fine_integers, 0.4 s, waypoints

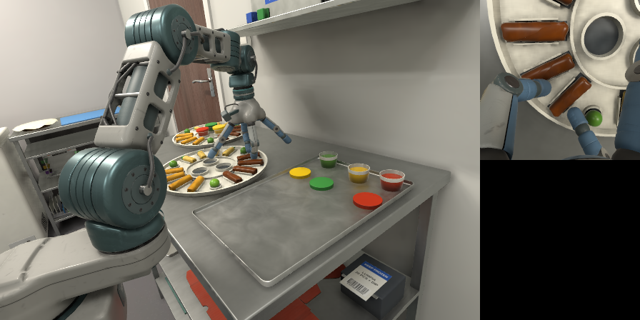R 619 174 38, 1 1 -100, 38 92 1, 38, tips 0 -29 157, 121 0 141, 0 28 158, -118 0 143. Base. Camera 187 -472 320, 48 80 -37, 82 -56 -14
61882,17367,3783,6086,30758,123,3756,0,-2882,15745,12091,0,14102,0,2774,15773,-11793,0,14331,0,0,0

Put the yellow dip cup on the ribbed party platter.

65933,3305,5785,12123,27818,1386,5245,0,-3652,15741,12336,0,13850,0,3562,15762,-12393,0,13810,10,0,-2
